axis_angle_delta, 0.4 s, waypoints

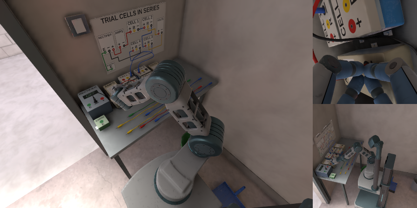R 626 -31 92, 75 -17 -64, -25 82 -51, 6, tips 0 -15 156, 10 0 156, 0 11 156, -13 0 156. Base. Head -34 50. Camera 4 120 695, 53 -36 -77, -56 -83 0

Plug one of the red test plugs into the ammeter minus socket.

position: 0.1 0.0 0.2; gripper: 2.1; thumb: 0.0 -0.6 0.2; index: 0.9 0.0 0.2; middle: 0.0 0.8 0.1; ring: -0.9 0.0 0.2
base: 0.0 0.0 0.0
